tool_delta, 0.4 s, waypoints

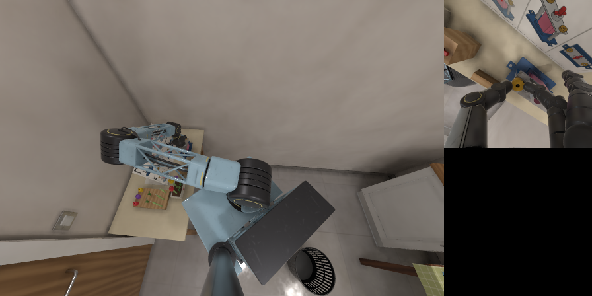R -330 1076 616, 0 100 -1, -50 1 87, 21, tips 0 -23 175, 30 95 176, 0 21 178, -30 94 176. Base. Camera 1185, 0 86 50, 100 0 0

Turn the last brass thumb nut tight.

R500500493500500497484t500499500i500500500m500500499r500500500 B500500499
